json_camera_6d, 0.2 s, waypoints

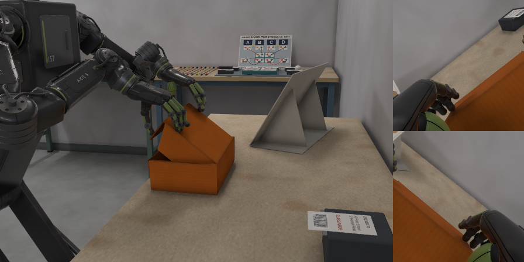R -81 -9 1097, 23 92 31, 97 -20 -14, 73, tips 15 8 124, 21 104 125, 4 87 126, -13 82 122, -27 83 109. L -30 -66 1293, 18 98 9, -90 13 41, 69, tips 15 -9 125, 21 -102 125, 4 -85 126, -13 -86 122, -28 -89 109. Base. Camera 434, -2 -97 -25
{"right": {"position": [-0.081, -0.009, 1.097], "rotation": [0.065, -0.330, 0.942, 0.971, -0.197, -0.136], "gripper": 0.073, "thumb": [0.015, 0.008, 0.124], "index": [0.021, 0.104, 0.125], "middle": [0.004, 0.087, 0.126], "ring": [-0.013, 0.082, 0.122], "little": [-0.027, 0.083, 0.109]}, "left": {"position": [-0.030, -0.066, 1.293], "rotation": [-0.388, 0.156, -0.908, -0.903, 0.133, 0.408], "gripper": 0.069, "thumb": [0.015, -0.009, 0.125], "index": [0.021, -0.102, 0.125], "middle": [0.004, -0.085, 0.126], "ring": [-0.013, -0.086, 0.122], "little": [-0.028, -0.089, 0.109]}, "base": [0.000, 0.000, 0.000]}

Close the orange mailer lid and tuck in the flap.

{"right": {"position": [-0.075, -0.003, 1.097], "rotation": [0.052, -0.338, 0.940, 0.930, -0.327, -0.169], "gripper": 0.066, "thumb": [0.016, 0.012, 0.125], "index": [0.021, 0.097, 0.126], "middle": [0.004, 0.086, 0.125], "ring": [-0.013, 0.089, 0.122], "little": [-0.027, 0.091, 0.108]}, "left": {"position": [-0.025, -0.058, 1.293], "rotation": [-0.408, 0.150, -0.901, -0.862, 0.262, 0.434], "gripper": 0.060, "thumb": [0.015, -0.016, 0.124], "index": [0.021, -0.095, 0.126], "middle": [0.004, -0.084, 0.125], "ring": [-0.013, -0.088, 0.122], "little": [-0.027, -0.089, 0.108]}, "base": [0.000, 0.000, 0.000]}
